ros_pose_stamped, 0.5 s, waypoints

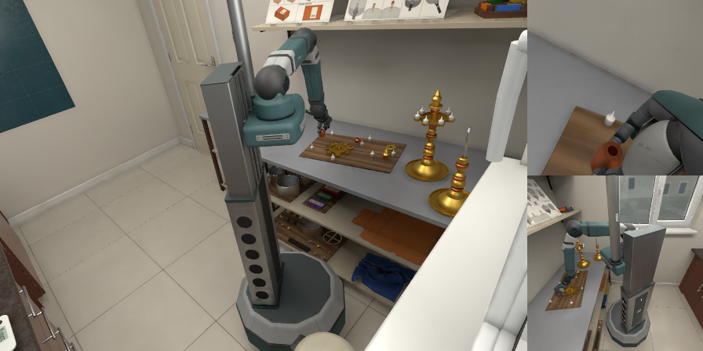R 201 576 84, -24 20 -95, 63 78 0, 15, tips 15 25 124, 15 66 125, 7 45 63. Base. Camera 244 -1036 865, -21 82 -53, 98 15 -15
pose: {position: {x: 0.2010, y: 0.5765, z: 0.0844}, orientation: {x: -0.328, y: -0.932, z: -0.054, w: 0.147}}
gripper: {position: 0.0149}
thumb: {thumb_x: 0.0151, thumb_y: 0.0255, thumb_z: 0.1244}
index: {index_x: 0.0149, index_y: 0.0662, index_z: 0.1253}
middle: {middle_x: 0.0067, middle_y: 0.0446, middle_z: 0.0630}
base: {forward: 0.0000, left: 0.0000, turn_left: 0.000}

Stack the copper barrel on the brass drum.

pose: {position: {x: 0.3084, y: 0.4456, z: 0.1818}, orientation: {x: -0.456, y: -0.876, z: -0.071, w: 0.140}}
gripper: {position: 0.0000}
thumb: {thumb_x: 0.0162, thumb_y: 0.0346, thumb_z: 0.1223}
index: {index_x: 0.0167, index_y: 0.0558, index_z: 0.1222}
middle: {middle_x: 0.0066, middle_y: 0.0446, middle_z: 0.0628}
base: {forward: 0.0001, left: 0.0000, turn_left: 0.000}
